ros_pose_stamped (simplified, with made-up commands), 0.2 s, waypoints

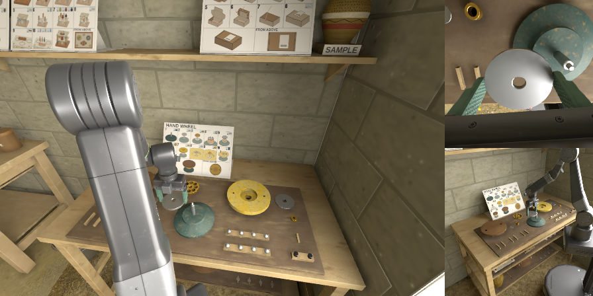R 456 -145 148, 0 1 -100, -58 -81 -1, 91. Base. Camera -92 -47 730, 72 -44 -54, -52 -85 0
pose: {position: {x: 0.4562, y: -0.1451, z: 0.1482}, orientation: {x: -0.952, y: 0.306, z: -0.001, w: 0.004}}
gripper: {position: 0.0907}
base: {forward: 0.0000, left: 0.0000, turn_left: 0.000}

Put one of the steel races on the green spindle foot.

pose: {position: {x: 0.4315, y: -0.1896, z: 0.1516}, orientation: {x: -0.945, y: 0.326, z: 0.000, w: 0.000}}
gripper: {position: 0.0810}
base: {forward: 0.0000, left: -0.0001, turn_left: 0.000}
